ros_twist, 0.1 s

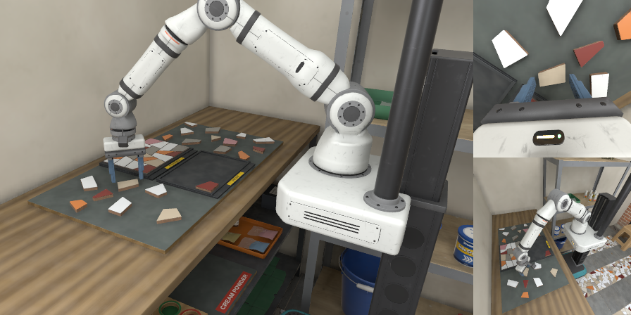R 630 205 45, 0 0 -100, 68 73 0, 68. Base. Camera -115 985 573, 41 -82 -40, -89 -46 4

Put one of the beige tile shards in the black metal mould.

twist: {linear: {x: -0.010, y: -0.003, z: -0.033}, angular: {x: 0.00, y: 0.00, z: 0.00}}
gripper: {position: 0.068}
cmd_vel: {linear: {x: 0.000, y: 0.000}, angular: {z: 0.00}}
